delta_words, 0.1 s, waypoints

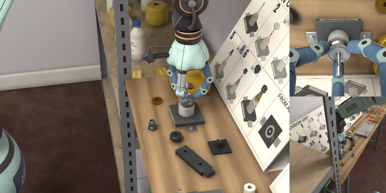R 83 639 947, 1 100 0, 36 -1 93, 29, tips 0 -21 147, 21 12 146, -19 12 146. Camera 703, -2 56 83, 100 3 0

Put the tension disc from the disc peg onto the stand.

R down 3 tipaway 0 open 7t500496500i503502500m497502500
